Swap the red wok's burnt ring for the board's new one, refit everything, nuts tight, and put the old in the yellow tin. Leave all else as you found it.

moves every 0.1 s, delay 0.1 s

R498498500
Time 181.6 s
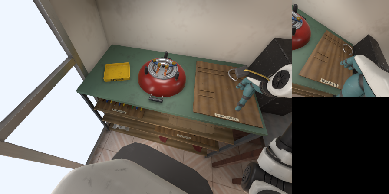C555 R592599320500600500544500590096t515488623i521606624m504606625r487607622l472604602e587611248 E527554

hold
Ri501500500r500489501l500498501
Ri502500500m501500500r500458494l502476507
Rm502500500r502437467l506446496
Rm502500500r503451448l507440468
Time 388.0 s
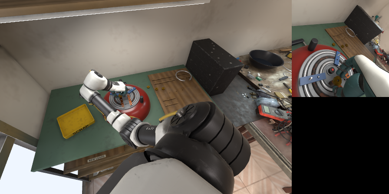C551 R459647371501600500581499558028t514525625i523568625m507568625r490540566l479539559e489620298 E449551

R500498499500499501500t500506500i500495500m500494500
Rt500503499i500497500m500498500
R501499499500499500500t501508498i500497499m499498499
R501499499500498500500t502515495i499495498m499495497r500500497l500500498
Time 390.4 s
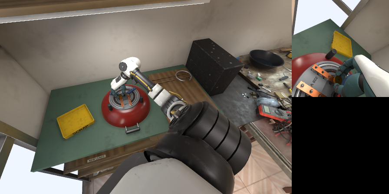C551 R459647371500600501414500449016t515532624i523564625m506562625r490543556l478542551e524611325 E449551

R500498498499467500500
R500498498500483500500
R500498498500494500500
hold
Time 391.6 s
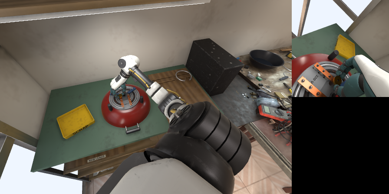C551 R459646371501600500404500473024t514527624i524567625m506566625r490543556l478542551e535613321 E449551

R498497498501556501500t500498500r500499501l500499501
R499497499501555501500t501499500r500497503l500498504
R499498500500554500500i500501500r500498506l500499503
R499499499500553500500i500501500l501498503
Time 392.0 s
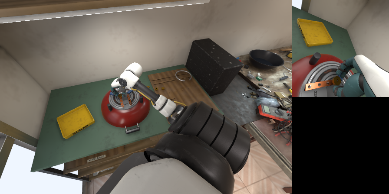C551 R459645371499600500412499548027t514526624i523567625m506568625r490540559l478540554e536623309 E449551

R499499499500554499500r500500503l501499504
R499499499501555499500r500500502
R499500499501555499500r500500502l500501503
R500502499500556498500r500500502l500500502
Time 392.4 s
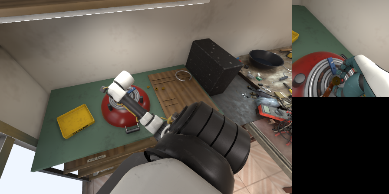C551 R459645372499600500469500595027t515526624i523568625m506568625r490540563l479539558e515629294 E449551

R500501499500556498500r500500502
R499501499500556499500r500500502
R499501498500555499500
R499501498500549499500
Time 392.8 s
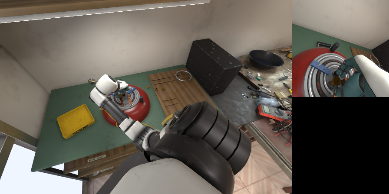C551 R459646372499600500545500590027t515526624i523568625m506568625r490540566l478539560e496625293 E449551

R499500498500540499500
R500499499500525499500
hold
hold
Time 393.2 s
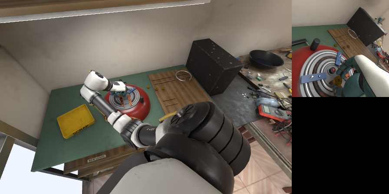C551 R459647371501600500581499559027t515526624i523568625m506568625r490540566l478539560e489620297 E449551

hold
Rt500504500i500497500m500496500
Rt500505500i500496500m500495500
Rt500505500i500496500m500495500
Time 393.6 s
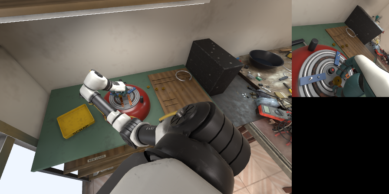C551 R459647371501600500581499559024t515527624i523567625m506566625r490540566l478539560e489620298 E449551

R500498499500499500500t500499500i500495500m500495500
R501498499500498500500i500495500
R501499499500497500500t501504499i500499500m500498499
R500499498500492500500t501513497i500499499m500497498r500500498l500500499
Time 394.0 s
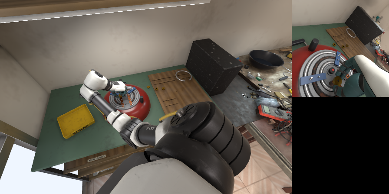C551 R459647372501600500580499560020t515526625i524562626m506561626r490540566l478539560e489620297 E449551

R500499498500485500500t502519495i499496498m500495497r500500497l501500497
R500498499500470500500t501519495i499494498m500493497r500500497
R501498499500456500500i499492498r500500497l501501497
R501498499500447501500m499492497r500500497
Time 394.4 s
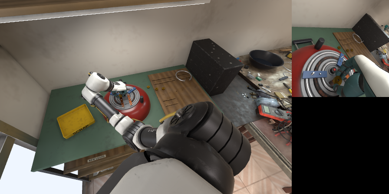C551 R459647371501600500558500581017t515530624i524563625m506561625r490540563l479539557e497625293 E449551

R500498499500445501500r500500497l500500498
R500498499501445500500m500493497r500500497l500500498
R500498499501446500500
R500498499500446500500r500501497l500501498
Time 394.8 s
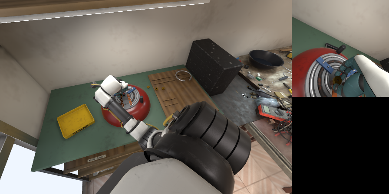C551 R459647372501600500486500599016t516531624i524563625m506561625r490540559l479540554e515630293 E449551

R499498499500445500500
R499498499499445501500
R499498498499446501500r500501499l500501499
R499499498499445501500
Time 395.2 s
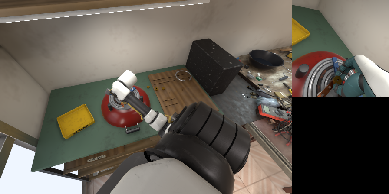C551 R459647372501600501421500562016t516531624i524563625m507561625r490541557l479541552e535623308 E449551

R500499498499445500500
R500498498499445500500i498491497r499501499l500501499
R500498498499445500500
R500498498499446500500
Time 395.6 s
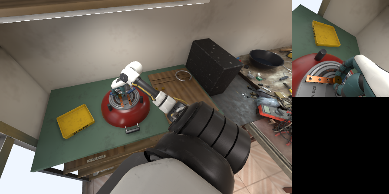C551 R459647371500600501401500490016t515531624i524563625m507561625r490542556l478542551e535614321 E449551

R500498498499446500500
R501498498499453500500
R501498498499463500500
R501498497500479500500
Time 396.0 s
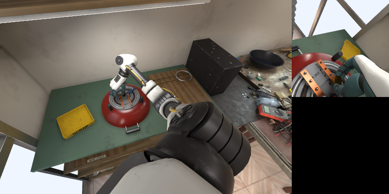C551 R459647371499600500430499429016t515531624i523563625m507561625r490542556l478542551e516608327 E449551

R501498497500492500500
hold
hold
R501497498501504499500t501512496i499494498m500495498r500501500
